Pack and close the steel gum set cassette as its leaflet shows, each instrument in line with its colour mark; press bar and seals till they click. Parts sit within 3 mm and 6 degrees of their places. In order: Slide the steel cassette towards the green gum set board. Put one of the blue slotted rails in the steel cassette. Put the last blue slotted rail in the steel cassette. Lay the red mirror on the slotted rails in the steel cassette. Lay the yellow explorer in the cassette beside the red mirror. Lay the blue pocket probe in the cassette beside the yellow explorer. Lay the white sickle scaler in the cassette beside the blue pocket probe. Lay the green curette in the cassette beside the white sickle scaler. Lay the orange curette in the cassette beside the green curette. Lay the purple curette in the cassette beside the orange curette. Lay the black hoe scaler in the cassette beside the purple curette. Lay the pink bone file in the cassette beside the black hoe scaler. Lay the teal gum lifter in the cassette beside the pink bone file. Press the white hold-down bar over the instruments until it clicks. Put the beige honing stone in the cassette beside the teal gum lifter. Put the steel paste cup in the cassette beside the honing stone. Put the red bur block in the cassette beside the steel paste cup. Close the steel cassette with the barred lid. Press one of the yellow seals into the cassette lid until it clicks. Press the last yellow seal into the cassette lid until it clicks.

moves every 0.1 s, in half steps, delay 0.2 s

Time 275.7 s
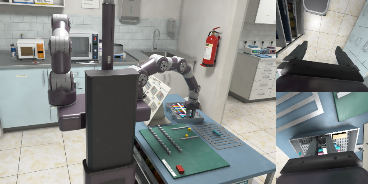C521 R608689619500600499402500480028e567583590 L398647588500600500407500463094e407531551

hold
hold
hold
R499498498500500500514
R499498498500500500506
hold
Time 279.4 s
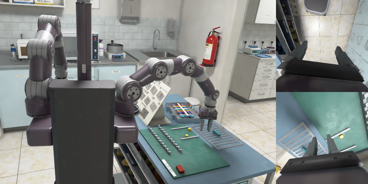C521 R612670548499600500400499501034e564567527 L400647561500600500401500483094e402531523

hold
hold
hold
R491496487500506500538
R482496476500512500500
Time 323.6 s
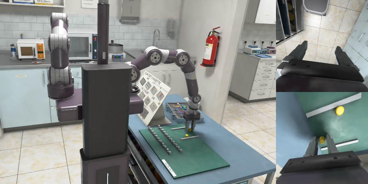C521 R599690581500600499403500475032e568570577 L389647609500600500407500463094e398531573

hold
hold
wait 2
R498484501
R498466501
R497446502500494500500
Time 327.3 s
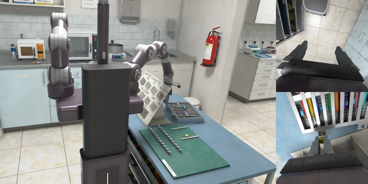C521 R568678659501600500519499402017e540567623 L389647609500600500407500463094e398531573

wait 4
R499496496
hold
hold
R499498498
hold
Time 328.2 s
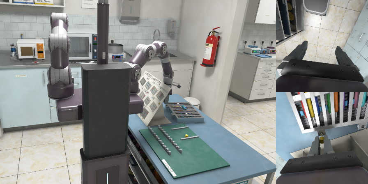C521 R568678659502600500519500402017e540567623 L389647610500600500407500463094e398531573

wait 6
R501498497
R506500498
R509500499498500501500
R509500499498498501500
R509500499
R509502499500500500500
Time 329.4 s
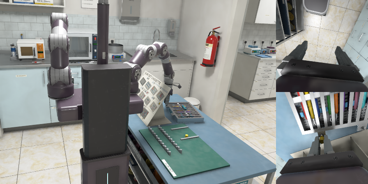C521 R569679659501600499520499402017e541568623 L389647610500600500407500463094e398531573

R506504498498500501500
R503506498
R501508497
R499510496
R499510496
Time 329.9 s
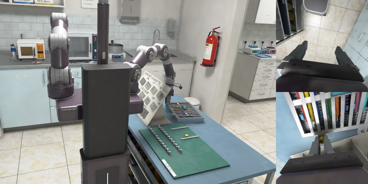C521 R571681659500600498520498402017e542571624 L389647610500600500407500463094e398531573

R499508498
R499508498
R501512497
hold
R502498499
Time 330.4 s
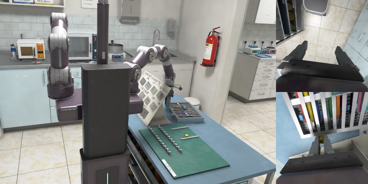C521 R571682659500600498520498402017e542573624 L389647609500600500407500463094e398531573

R501498497
hold
hold
hold
hold
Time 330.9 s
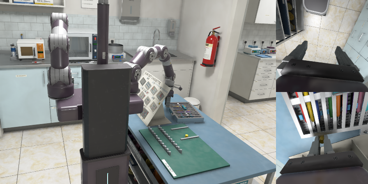C521 R571682659500600498520498402017e542573624 L389647609500600500407500463094e398531573

R501498497500500500515
R501498497500500500509
hold
hold
R498494497
R499482496500502500500
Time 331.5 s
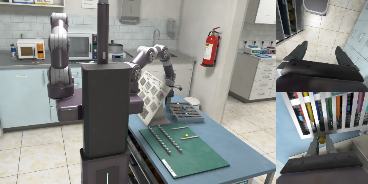C521 R571683659500600498520498402026e543573624 L389647610500600500407500463094e398531573

R502468492500506500500
R509454477502512499500
R517446457500518500520
R530450433500524500500
R542464415500528500500
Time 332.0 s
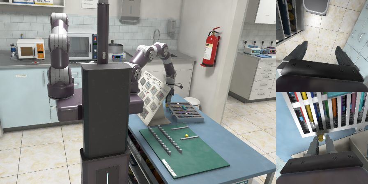C521 R573674655500600499512499401043e543564620 L389647610500600499407500463094e398531573

R546480405500530500500
R546492403500530500500
R544498399500530500500
R539498395498530501500
R535498396499530498500
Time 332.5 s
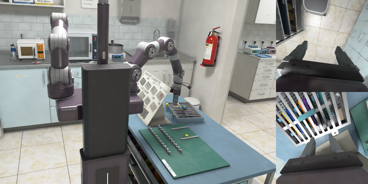C521 R584669634500600500488500401046e551557606 L389647609500600500407500463094e398531573

R528498393499530498500
R522498392500530500500
R517498391498530501500
R510500391497530499500
R501500389497530499500
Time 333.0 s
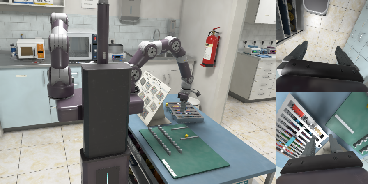C521 R592669604499600500459500409046e557554589 L389647609500600500407500463094e398531573

R495500391500530500500
R488502391500530500500
R488504391497530499500
R488510395497530499500
R490522408498526501500
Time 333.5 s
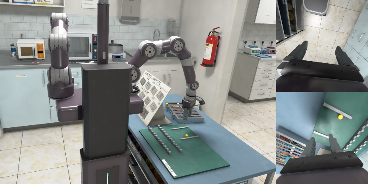C521 R591670578500600501438500422046e559551572 L389647609500600500407500463094e398531573

R490530427500520500500
R494530454499512498500
R496526476
R497516492
R496506498498500501500
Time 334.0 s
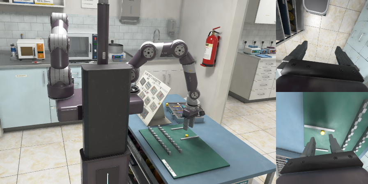C521 R590676560500600501425500434046e561556561 L389647609500600500407500463094e398531573

R499498498
hold
hold
hold
hold
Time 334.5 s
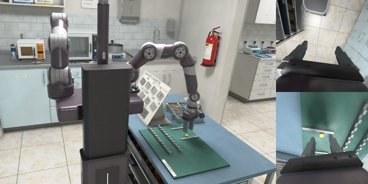C521 R590678559499600500425499434046e562557561 L389647609500600500407500463094e398531573

hold
hold
R498498501
R497498502
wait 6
R498508501500500500480
R498518504
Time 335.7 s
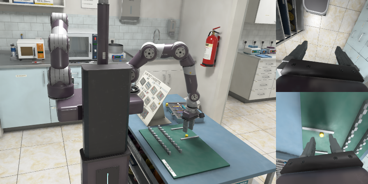C521 R590678559499600500425499434046e562557562 L389647609500600500407500463094e398531573

R498526504
R497530502502500499500
R498530501
R497528499
R497520499
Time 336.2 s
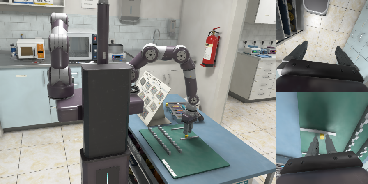C521 R590686560499600500425500434026e564563562 L389647609500600500407500463094e398531573

R497512499
R497506499
hold
hold
R499498498500500500474
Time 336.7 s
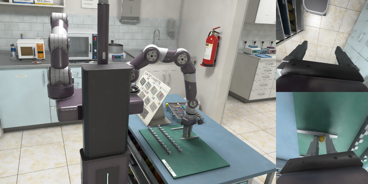C521 R589688560499600500425500434026e566566562 L389647609500600500407500463094e398531573

hold
R498498501
hold
hold
hold
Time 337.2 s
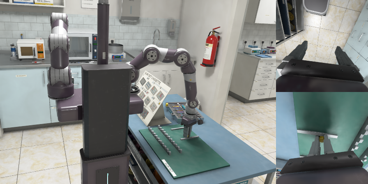C521 R589688560499600500425500434017e566566562 L389647609500600500407500463094e398531573

R499482498
R497462499499498498500
R496442505500492500500
R498432516500484500500
R500434540500474500500
R501444564498464501500
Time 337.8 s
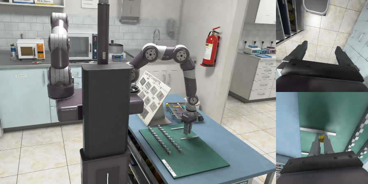C521 R589680561500600500427500431017e561556563 L389647609500600500407500463094e398531573

R502464580499460503500
R502482590501460502500
R498492595503462501500
R493496595502460499500
R488498594502460499500
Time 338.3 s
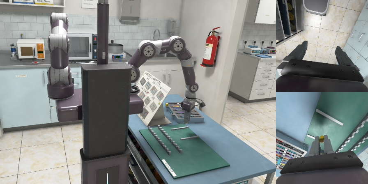C521 R590670582500600499456499410017e557551577 L389647609500600500407500463094e398531573

R482498593501460502500
R476498590501460502500
R470500589503462501500
R464502588503462501500
R462504585501460502500
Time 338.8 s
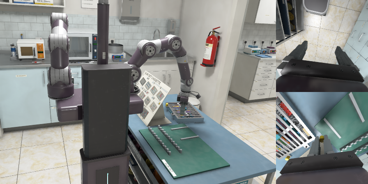C521 R585670606500600499491499400017e553552592 L389647609500600500407500463094e398531573

R466512575500464500500
R471520562502470499500
R481526541503482501500
R488526522
R496516508
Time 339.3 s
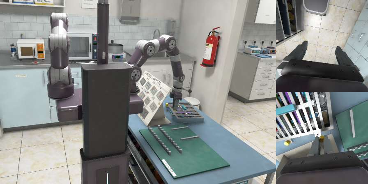C521 R577674623500600498519498402017e549556604 L389647610500600500407500463094e398531573

hold
hold
hold
hold
hold
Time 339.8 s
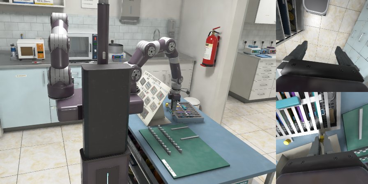C521 R576676625499600499519499402017e550558605 L389647609500600500407500463094e398531573

hold
hold
hold
hold
hold
R498498497
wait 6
R501500497
R502504499
R502506499
R502508499
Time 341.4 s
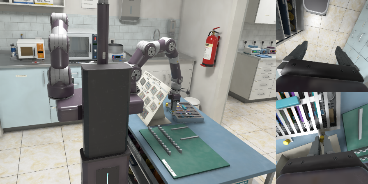C521 R577677625499600499519499402017e550558605 L389647609500600500407500463094e398531573

R502508499
R499508498
R498508497
R498510497
R499514498
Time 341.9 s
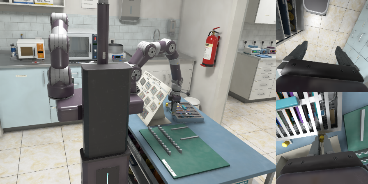C521 R577679625499600499520499402017e551560606 L389647609500600500407500463094e398531573

R499512498
R499508498502500499500
R499510498
R501510497
R500500500
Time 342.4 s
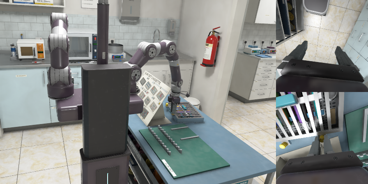C521 R577681625500600500519500402017e551562606 L389647609500600500407500463094e398531573

R499500498
hold
hold
hold
hold
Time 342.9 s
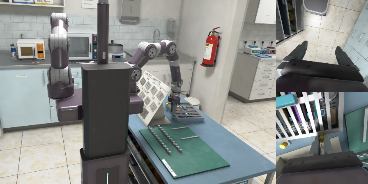C521 R577681625500600500519500402017e551562606 L389647609500600500407500463094e398531573

R501500497500500500514
R501500497500500500509
hold
R499496498
hold
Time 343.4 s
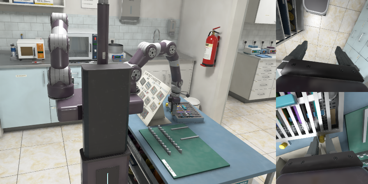C521 R577682625499600500519500402026e551562606 L389647610500600500407500463094e398531573

R499486498
R499474498
R502456496500502500500
R506442491500506500540
R525432484500516500540
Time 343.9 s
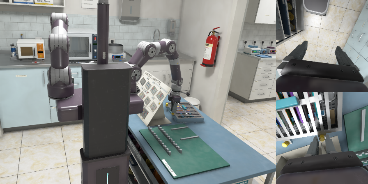C521 R577677625500600500519500402026e550558605 L389647610500600500407500463094e398531573

R543430471499524503540
R558432464501528502528
R563436461500530500500
R557446463498526501500
R548454468497522499500
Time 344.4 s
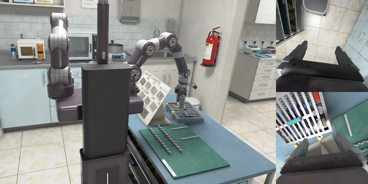C521 R591658617499600500496500400094e550548596 L389647609500600500407500463094e398531573

R535466477499516498500
R522476483500510500500
R512486490500506500500
hold
hold
